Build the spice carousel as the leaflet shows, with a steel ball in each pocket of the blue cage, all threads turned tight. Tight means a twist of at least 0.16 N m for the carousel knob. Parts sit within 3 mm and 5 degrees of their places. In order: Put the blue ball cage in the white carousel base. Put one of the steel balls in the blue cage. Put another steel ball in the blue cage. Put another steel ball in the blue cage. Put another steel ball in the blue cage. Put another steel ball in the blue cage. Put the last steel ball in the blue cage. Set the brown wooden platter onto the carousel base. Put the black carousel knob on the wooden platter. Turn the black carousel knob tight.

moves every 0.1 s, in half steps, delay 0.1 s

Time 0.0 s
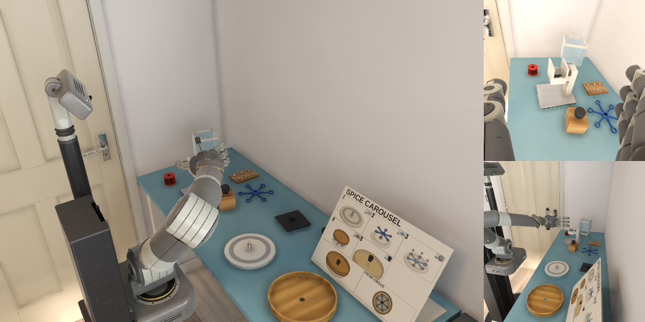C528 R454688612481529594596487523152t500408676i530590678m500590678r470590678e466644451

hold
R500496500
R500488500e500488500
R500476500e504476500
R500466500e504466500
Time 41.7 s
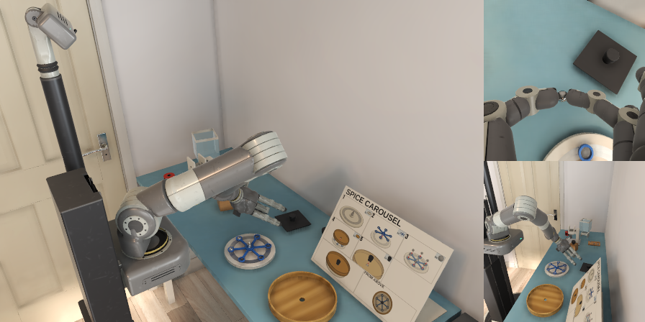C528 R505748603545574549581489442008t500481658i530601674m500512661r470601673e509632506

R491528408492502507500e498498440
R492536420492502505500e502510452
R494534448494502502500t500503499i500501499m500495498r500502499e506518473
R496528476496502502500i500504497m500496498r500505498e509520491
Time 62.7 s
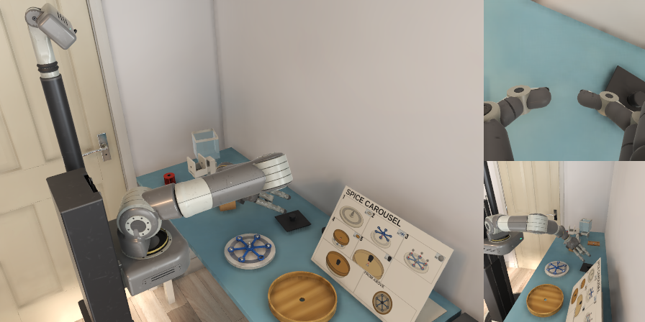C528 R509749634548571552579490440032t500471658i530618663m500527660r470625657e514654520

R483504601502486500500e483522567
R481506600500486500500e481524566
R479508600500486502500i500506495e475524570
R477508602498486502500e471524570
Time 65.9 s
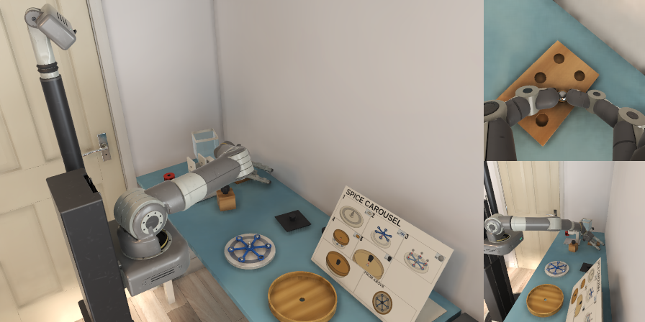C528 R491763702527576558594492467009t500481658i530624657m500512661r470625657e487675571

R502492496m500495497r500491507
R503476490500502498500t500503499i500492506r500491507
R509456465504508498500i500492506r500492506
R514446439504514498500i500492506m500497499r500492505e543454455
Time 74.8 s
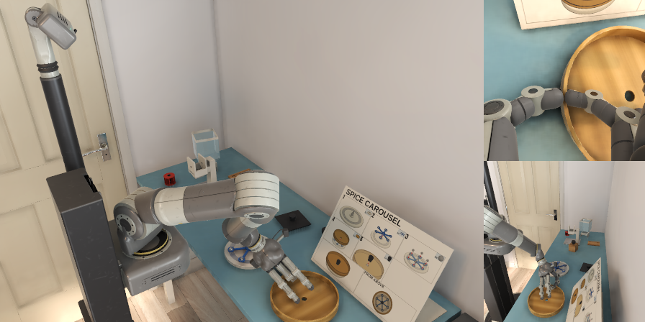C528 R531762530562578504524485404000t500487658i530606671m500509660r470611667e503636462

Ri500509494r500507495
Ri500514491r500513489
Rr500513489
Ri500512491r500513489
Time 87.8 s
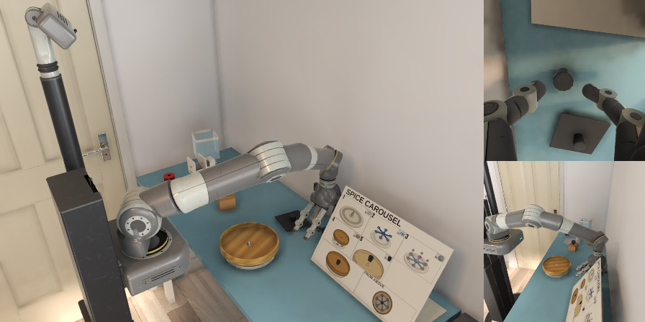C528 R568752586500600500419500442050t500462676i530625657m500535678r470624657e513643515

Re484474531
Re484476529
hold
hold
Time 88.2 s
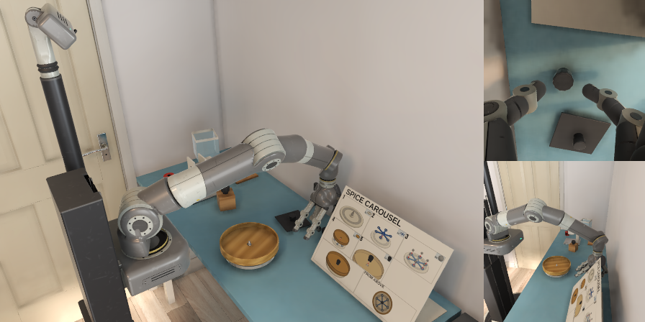C528 R568752586500600500419500442050t500462676i530625657m500535678r470624657e509637521

R502500498
hold
hold
R500512500t500503500m500498500
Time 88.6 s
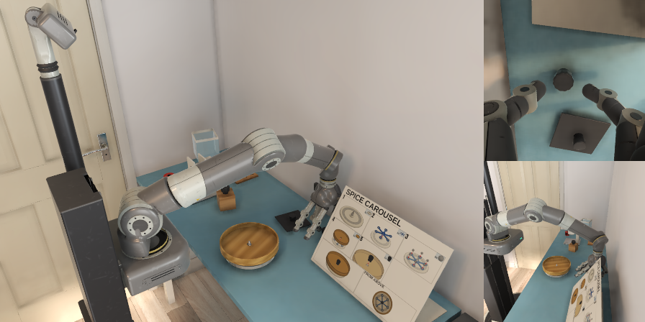C528 R568752586500600500419500442050t500462676i530625657m500535678r470624657e509637522

R500524500t500505500m500495500
R500528500e508520495
R500522500t500505500m500495500e509522491
R500516498t500505500m500495500e507518491
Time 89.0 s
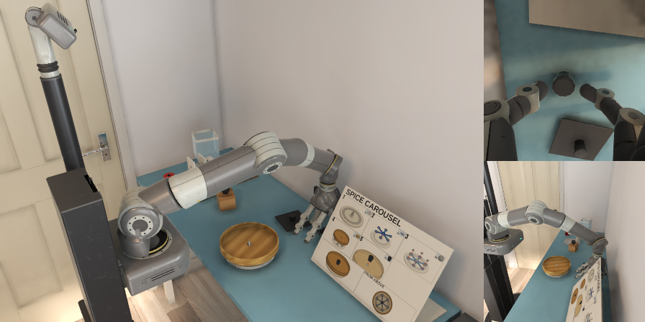C528 R568756586500600500419500442042t500466676i530625657m500531678r470624657e510640522

R500510500t500505500m500495500e505512492
R500506500t500505500m500495500
Rt500505500m500495500
R500500500t500505500m500495500
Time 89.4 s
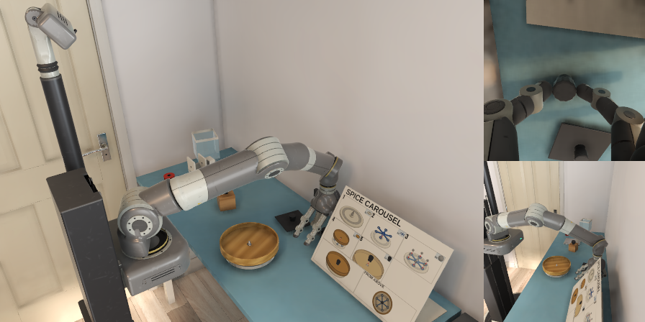C528 R569758586500600500419500442031t500471676i530625657m500526678r470624657e512643520

Rt500502499m500497499r500500501
Rt500506498i500497503m500489497r500497503
Rt500511496i500493506m500482493r500493506
Rt500512496i500491508m500481493r500493506
Rt500513496i500492507m500481493r500492506
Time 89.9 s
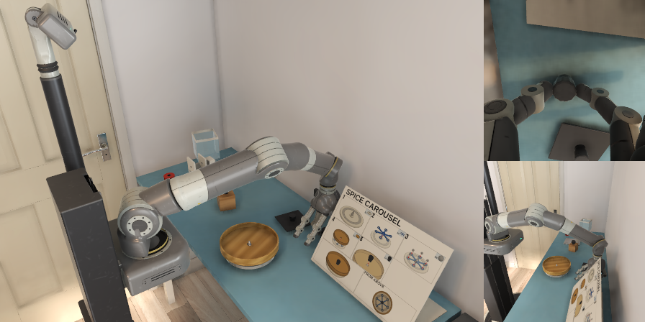C528 R569758586500600500419500442028t500473676i530622659m500524678r470622659e512643520

R498498500i500492506r500492506
R494488504500492500500i500492506r500492506e503502490
R489474513500480500500i500494504r500492505e505504482
R474462526500458500500r500492505e506506475
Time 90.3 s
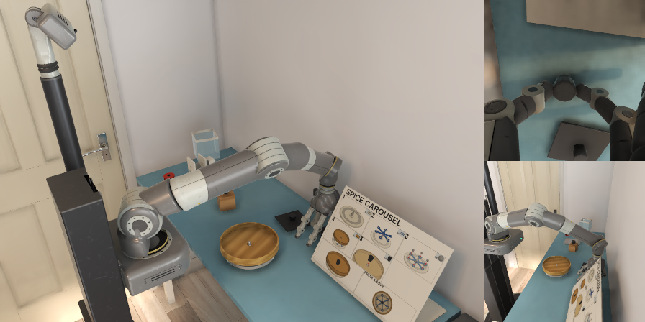C528 R568757587500600500420500440027t500474676i530610669m500524678r470613666e512643519

R459454537500434500500r500492505e503498482
R450456536500420500500i500497502r500492505e499490488
R448462526500414500500i500496503r500492505
R447472512500412500500
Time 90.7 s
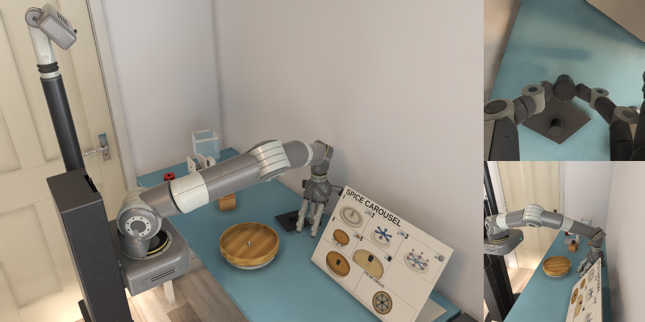C528 R560748593500600500455500411027t500474676i530608670m500524678r470604672e512642515

R448480502500412500500i500499500
R447486490500412500500i500502498r500499500
R447490482500414500500e506504451
R446492476500414500500e508512445
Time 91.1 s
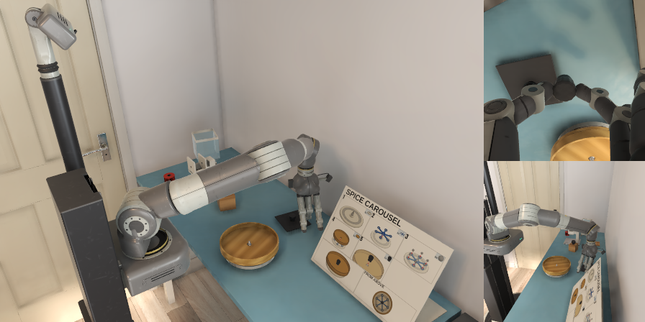C528 R548743594501600500521500402027t500474676i530602674m500524678r470598675e512640508

R446494472500412502500r500498501e506514445
R446494470500412502500e502508450
R444494470500412502500e501506454
R444494470498412502500e501512456
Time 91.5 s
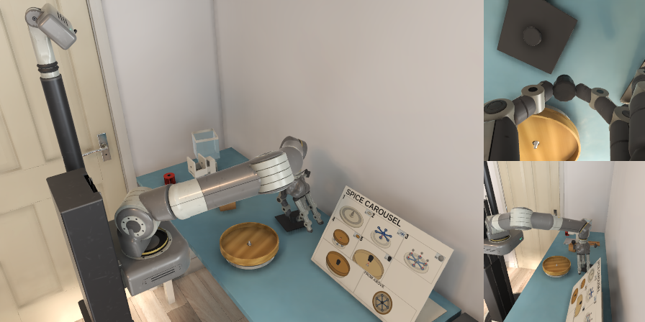C528 R536742588502600501578499437027t500474676i530601674m500524678r470597676e513642496

R446494472498412502500e503522458
R446496474498414502500e503526460
R448496472498414500500e503530460
R446496472500412500500e501532462
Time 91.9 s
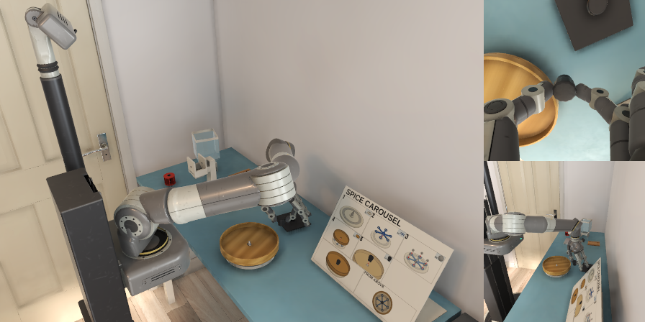C528 R524740582501600501600499499027t500474676i530601674m500524678r470596676e514646487

R448498472500412502500e501536464
R448500470498412502500e501540466
R448498470498412500500e500538470
R446498470498412500500e498536472
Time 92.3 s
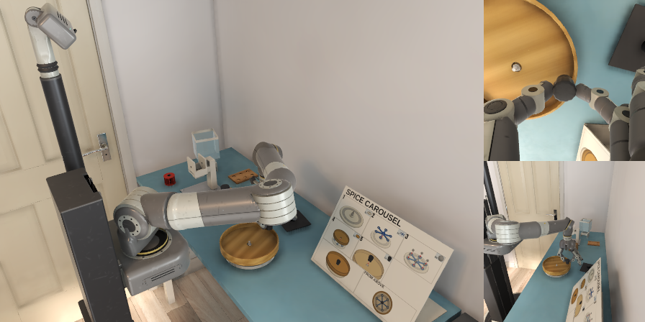C528 R513740576500600501578499563027t500474676i530601674m500524678r470596676e514654478

R446498470498414500500e498538474
R448500472498418500500e498538478
R454504475498426500500e499538484
R465510483498446500500
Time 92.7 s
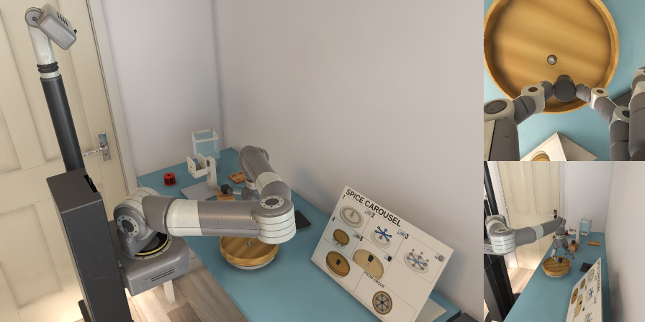C528 R501739569501600501523499597027t500474676i530601674m500524678r470596676e513662471

R479510491500468500500
R492508497500486502500
R498502498
hold
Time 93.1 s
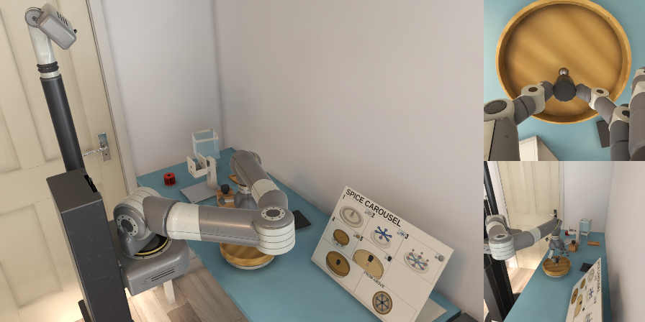C528 R495741567500600501494499600027t500474676i530601674m500524678r470596676e513668469

hold
hold
Re498468504
R498500500e497442508
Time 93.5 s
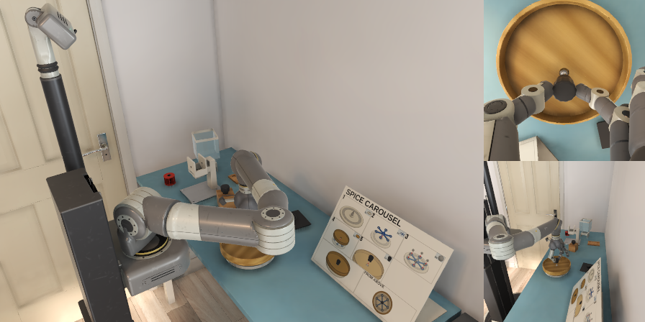C528 R496741566500600501495499600027t500474676i530601674m500524678r470596676e513668469

Re495432508
R500500500500500500500e493432509
Re491434509
Re487432513
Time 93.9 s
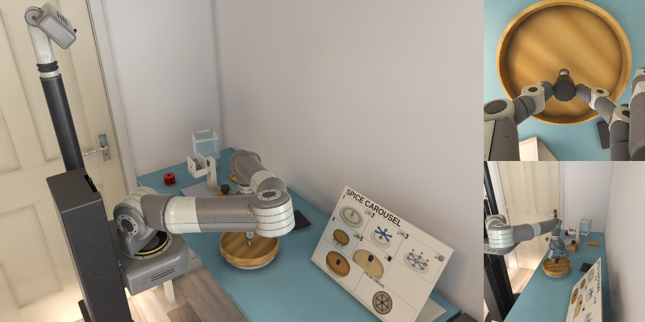C528 R495741567500600500495500600027t500474676i530601674m500524678r470596676e512654471

Re485432515
Re483434517
Re481436519
Re478434522
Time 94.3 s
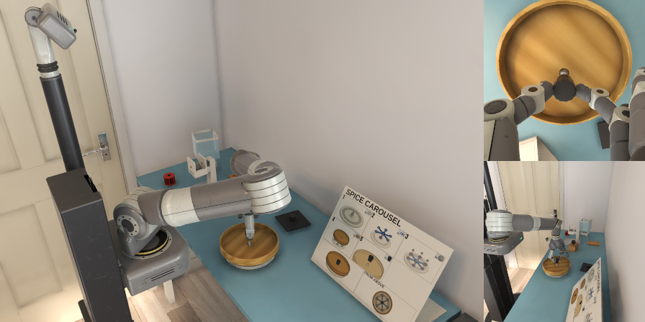C528 R495741567500600500495500600027t500474676i530601674m500524678r470596676e509639474

Re476438524
Re476442526
Re474444528
Re472446530
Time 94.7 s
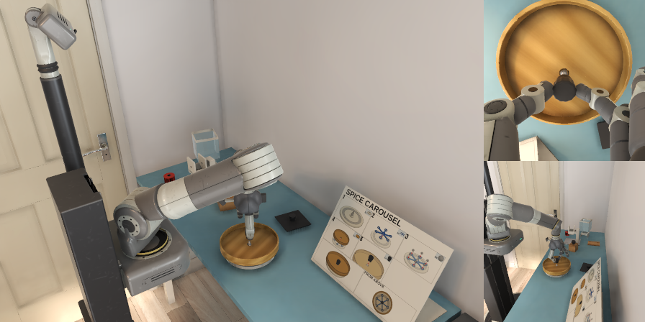C528 R495741567500600500495500600027t500474676i530601674m500524678r470596676e504625480

Re472448530
Re470450532
Re470452534
Re468456534
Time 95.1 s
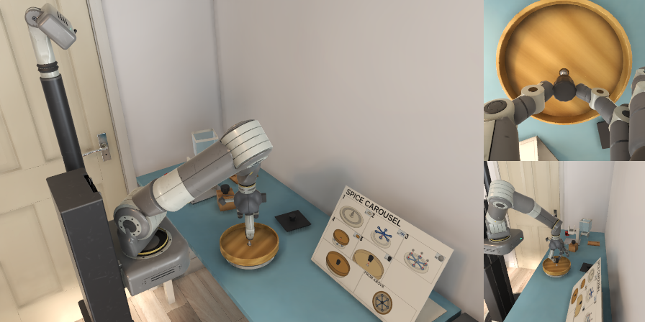C528 R495741567500600500495500600027t500474676i530601674m500524678r470596676e498613487

Re468460534
Re468464534
Re470466532
hold
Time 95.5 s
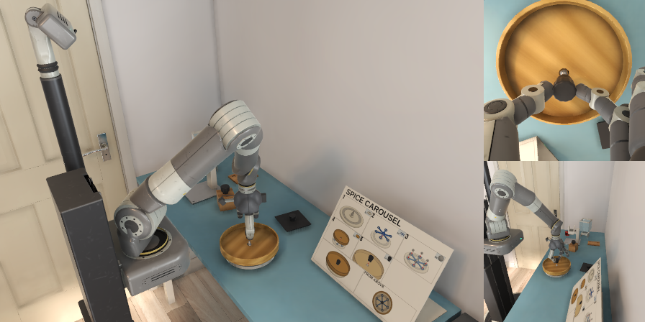C528 R495741567500600500495500600027t500474676i530601674m500524678r470596676e491604495

Re493492509
hold
hold
hold
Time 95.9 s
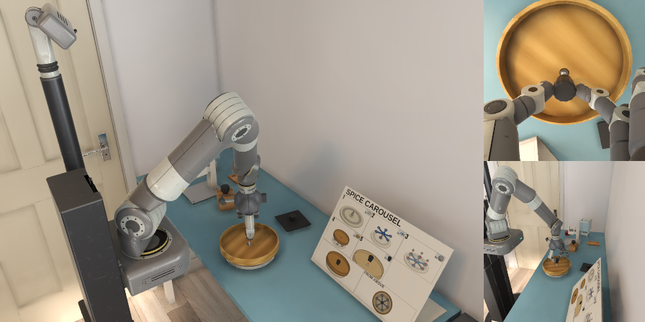C528 R495741566500600500495500600027t500474676i530601674m500524678r470596676e488601498

R498504500
R496508500e512512495
R496514500e520520493
R500516498e520522495
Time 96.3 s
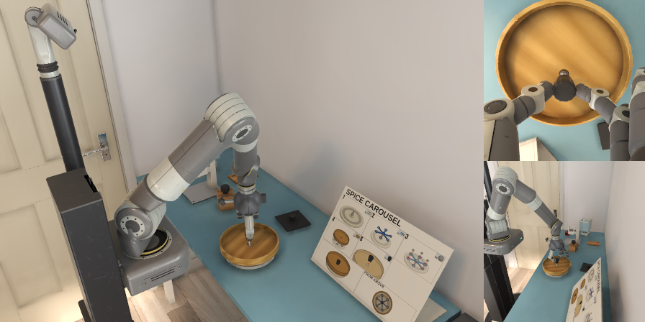C528 R495742567500600500495500600027t500474676i530601674m500524678r470596676e489602497

R500518498e520522497
R500518500e520522497
R500516500e518520495
R500510500e514518495
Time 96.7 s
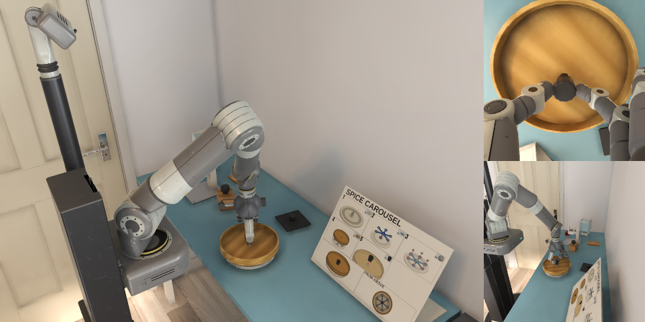C528 R495746566500600500495500600027t500474676i530601674m500524678r470596676e494607496

R500504500e508510495
hold
hold
R500500502500524500500
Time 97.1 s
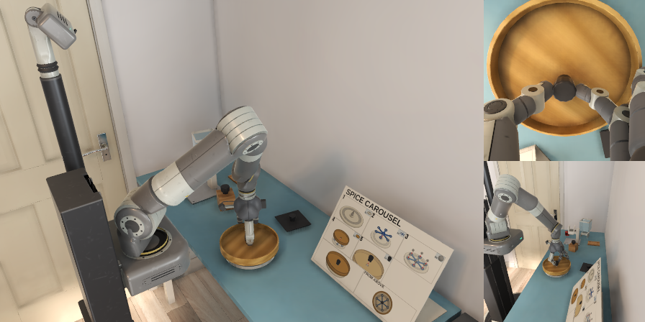C528 R495747566500600500495500600027t500473676i530601674m500524678r470596676e496610495

R500500502500552500500
R500500502500576500500
R500500502500594500500
R500500502500602500500
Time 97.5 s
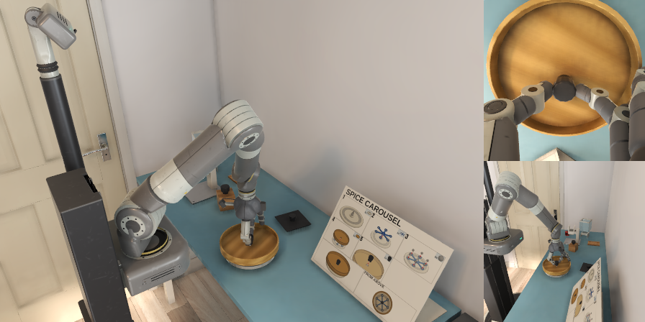C528 R495747566500600500529500596027t500473676i530601674m500524678r470596676e493606499

R500500502500604500500
R500500502500606500500
R500500502500604500500e461472547
R500500504500604500500
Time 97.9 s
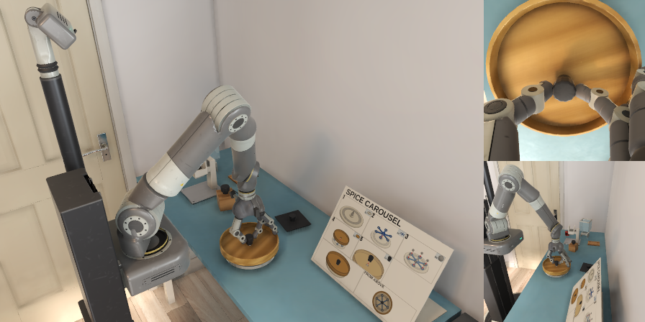C528 R495748566500600500588500547027t500473676i530601674m500524678r470596676e485599508

R500500504500604500500
R500500504500604500500
R502500504500604498500
R502500504500604498500
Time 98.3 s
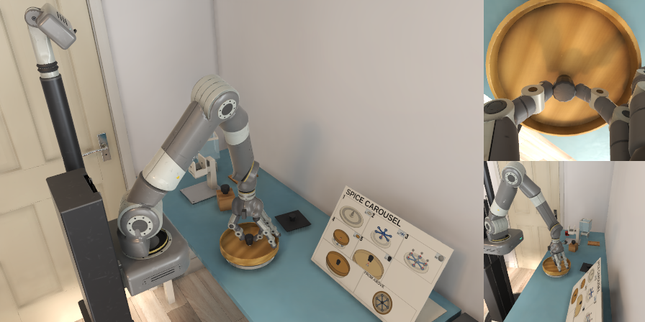C528 R495748566500600500595500470027t500473676i530601674m500524678r470596676e478595516

R502500504500604500500e469490536
R502500504500604500500
R504500504500604500500
R504500502500600500500
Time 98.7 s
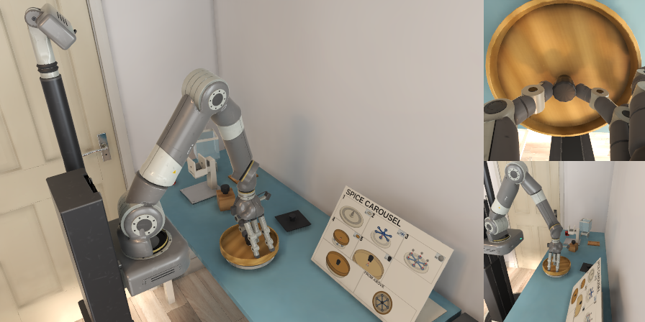C528 R494748566500600500546500411027t500474676i530601674m500524678r470596676e472592524

R504500502500596498500
R504500502500596498500
R504498502500596500500
R504500502500594500500
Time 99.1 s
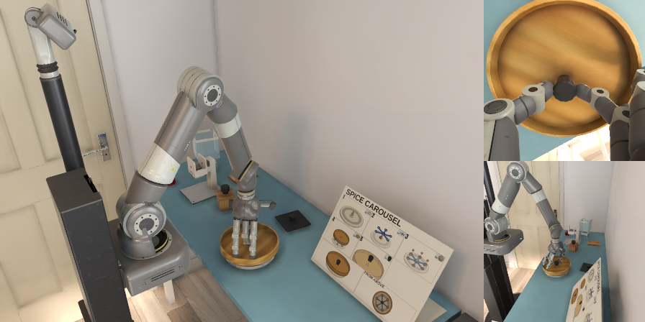C528 R494748566500600500473500404027t500474676i530601674m500524678r470596676e469592527

R504500500500594500500
R502498500500594500500
R502500500500594500500
R502500500500596500500
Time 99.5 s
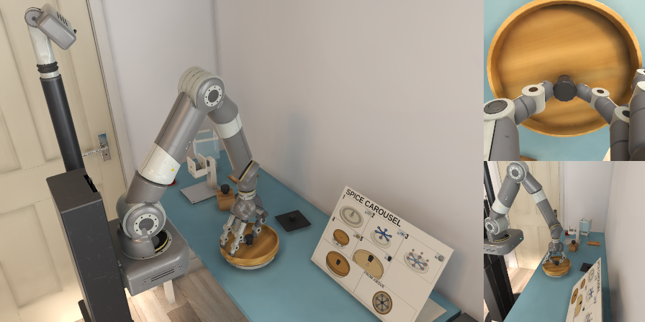C528 R495748567500600500416499445027t500474676i530601674m500524678r470596676e470592526

R502498500500596500500
R502498500500594500500
R502498500500594500500
R502498500500594500500
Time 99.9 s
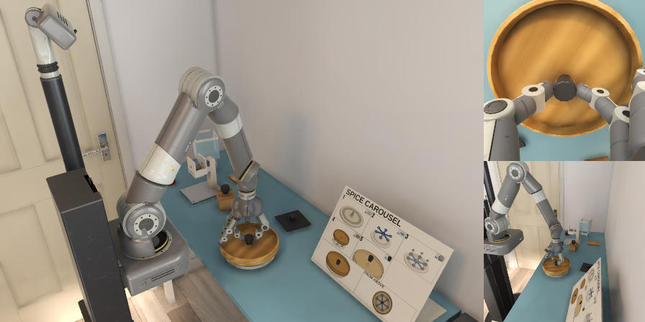C528 R495748567499600500401499515027t500474676i530601674m500524678r470596676e470592526

R500498500500594500500
R500498500500592500500
R500498500500594500500
R500498500500594500500
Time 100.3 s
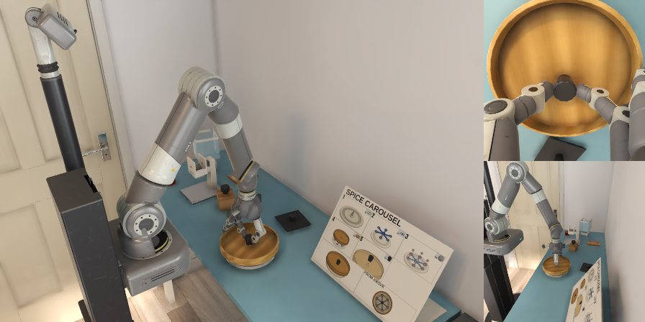C528 R495748566500600500435499576027t500474676i530601674m500524678r470596676e470592526

R500498502500586500500
R500498502500572500500
R500498502500550500500
R500498502500524500500
